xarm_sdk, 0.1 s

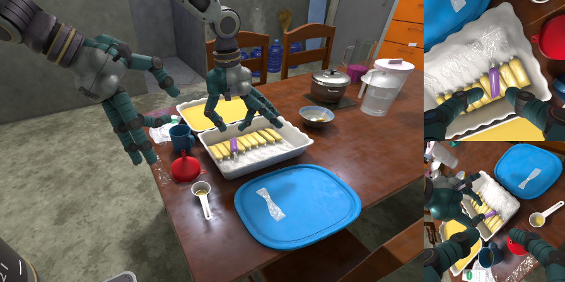R 584 208 329, 73 -3 -68, -54 -63 -55, 54, tips 0 -43 232, 37 164 207, 0 40 235, -37 164 207. L 827 266 152, 8 -3 -100, -86 51 -8, 40, tips 0 35 232, 37 -165 206, 0 -33 235, -37 -164 206. Camera 462 -353 619, 33 73 -60, 90 -43 -3
right.set_servo_cartesian([583.6, 208.2, 329.3, -141.2, -28.6, -61.6])
right.set_gripper_position(230)
right.move_thumb(0.0, -43.0, 232.1)
right.move_index(36.8, 164.3, 206.5)
right.move_middle(0.0, 39.8, 235.0)
right.move_ring(-36.8, 164.1, 206.8)
left.set_servo_cartesian([827.2, 266.5, 151.5, -175.2, 0.7, -120.7])
left.set_gripper_position(169)
left.move_thumb(0.0, 35.3, 231.7)
left.move_index(36.8, -164.9, 205.8)
left.move_middle(0.0, -33.2, 234.6)
left.move_ring(-36.8, -163.8, 206.4)

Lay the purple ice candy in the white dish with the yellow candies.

right.set_servo_cartesian([583.6, 208.3, 329.3, -141.2, -28.6, -61.6])
right.set_gripper_position(229)
right.move_thumb(0.0, -43.4, 232.0)
right.move_index(36.9, 164.0, 206.8)
right.move_middle(0.0, 39.9, 234.9)
right.move_ring(-36.9, 164.0, 206.9)
left.set_servo_cartesian([816.9, 262.8, 195.5, -175.9, 0.2, -120.7])
left.set_gripper_position(168)
left.move_thumb(0.0, 35.4, 231.6)
left.move_index(36.9, -163.9, 206.1)
left.move_middle(0.0, -32.8, 234.4)
left.move_ring(-36.9, -163.9, 206.2)
